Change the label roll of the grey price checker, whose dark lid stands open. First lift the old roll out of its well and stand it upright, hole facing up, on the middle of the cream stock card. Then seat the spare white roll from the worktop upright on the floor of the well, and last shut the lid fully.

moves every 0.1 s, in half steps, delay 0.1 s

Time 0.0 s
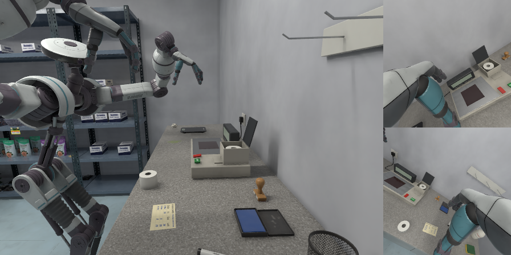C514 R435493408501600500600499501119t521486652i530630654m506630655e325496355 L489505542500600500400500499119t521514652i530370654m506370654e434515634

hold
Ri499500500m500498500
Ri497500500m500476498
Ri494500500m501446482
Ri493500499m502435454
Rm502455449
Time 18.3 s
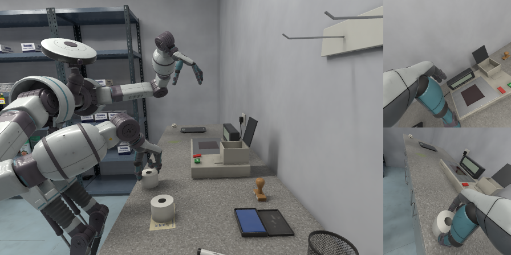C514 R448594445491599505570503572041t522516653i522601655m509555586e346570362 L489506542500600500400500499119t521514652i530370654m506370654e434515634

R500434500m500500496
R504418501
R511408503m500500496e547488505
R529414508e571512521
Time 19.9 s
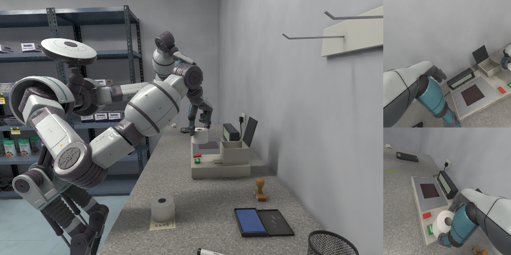C514 R508555462490599506571503570042t522516653i521601654m509556579e414564398 L489506542500600500400500499119t521514652i530370654m506370654e434515634

R607488531t499517498
R607494531
R605498529
R593506525
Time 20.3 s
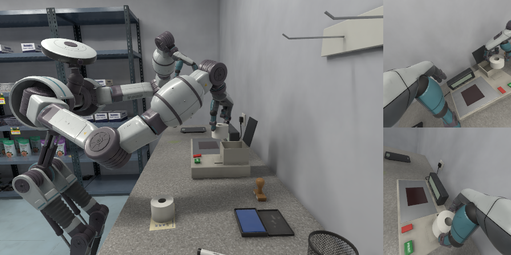C514 R530553469489599506571503570042t521516653i521601654m509556579e429555414 L489506542500600500400500499119t521514652i530370654m506370654e434515634

R575520520
R550532512
R526536505
R510528499
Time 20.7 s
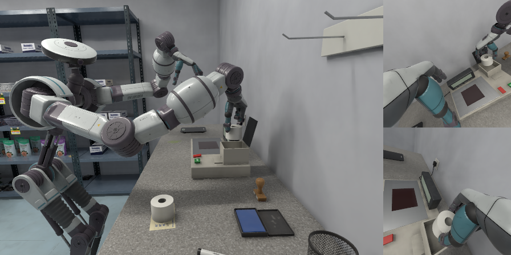C514 R542558472490599506571503570042t521516653i521601654m509556579e434552422 L489506542500600500400500499119t521514652i530370654m506370654e434515634

R502516499
hold
hold
hold
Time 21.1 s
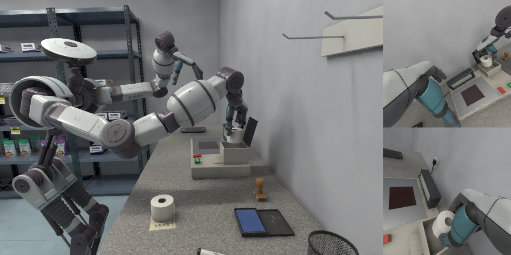C514 R542560472491599506571502570042t521516653i521601654m509556579e434553422 L489505542500600500400500499119t521514652i530370654m506370654e434515634

R499520498
R499540498
R499556498
R500556500
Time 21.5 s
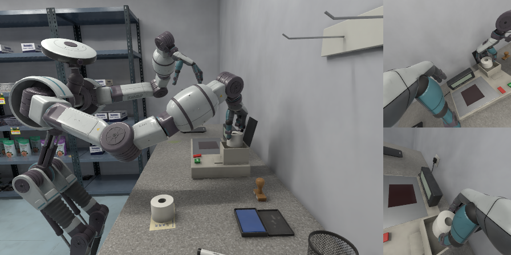C514 R542567472491599506571502570042t521516653i521601654m509556579e432558421 L489506542500600500400500499119t521514652i530370654m506370654e434515634

R500556500e488524493
R500550500
R499540498
R498534501
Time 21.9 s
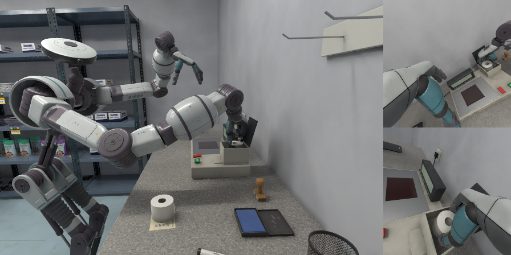C514 R542578472491599506571502570042t521516653i521601655m509556579e430563421 L489505542500600500400500499119t521514652i530370654m506370654e434515634

R500522500
R500520500
R501512502
hold
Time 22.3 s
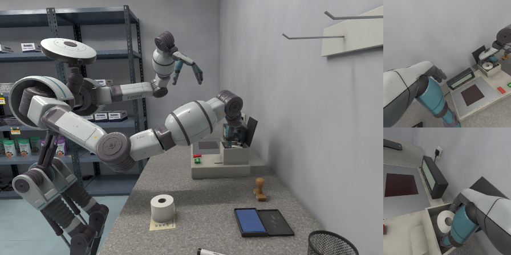C514 R542581472491599506571502570042t521516653i521601654m509556579e429565420 L489505542500600500400500499119t521514652i530370654m506370654e434515634

hold
R502500499500500500500
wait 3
R500500500
hold
